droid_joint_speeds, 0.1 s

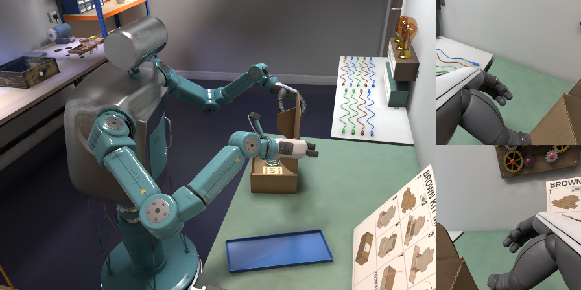R joints 70 46 -47 108 50 -52 86, 643 -137 980, 25 76 -60, 96 -27 6, 49, tips 15 14 124, 21 79 125, 4 79 125. L joints 48 32 -10 101 56 -72 61, 638 207 933, 16 -81 -56, -94 -29 15, 60, tips 15 -9 124, 21 -84 125, 4 -84 125. Torso joints 193. Base. Camera 569 -1071 1582, -16 84 -52, 99 13 -8

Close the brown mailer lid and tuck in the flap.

[0.49, -0.25, -0.05, 0.14, -0.19, -0.46, -0.15, 0.65, 0.000, 0.000, 0.000, 0.000, 0.016, 0.001, 0.000, 0.020, 0.000, 0.24, -0.07, -0.08, -0.51, 0.33, -0.40, 0.07, 0.38, 0.000, 0.000, 0.000, 0.000, 0.000, 0.000, 0.000, 0.000, 0.000, 0.001, 0.000, 0.000, 0.00]
